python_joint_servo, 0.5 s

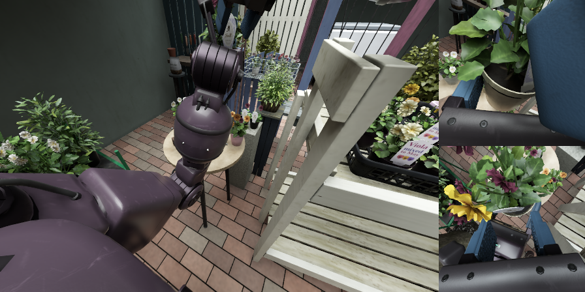R joints 128 26 -57 80 -92 80 -142, 644 210 1223, 26 49 -83, 76 -64 -14, 50. L joints 63 13 2 134 151 96 20, 669 246 1145, 91 38 -14, 40 -91 10, 74. Torso joints 135. Camera 272 40 1239, 65 36 -67, 48 -88 0
right.servo_j([2.242, 0.458, -0.992, 1.401, -1.607, 1.394, -2.481])
right.gripper.move(0.050)
left.servo_j([1.106, 0.228, 0.030, 2.346, 2.639, 1.672, 0.349])
left.gripper.move(0.074)
torso.move(0.135)

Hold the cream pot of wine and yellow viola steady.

right.servo_j([2.235, 0.437, -1.004, 1.377, -1.622, 1.376, -2.489])
left.servo_j([1.105, 0.228, 0.029, 2.346, 2.639, 1.672, 0.349])
left.gripper.move(0.069)
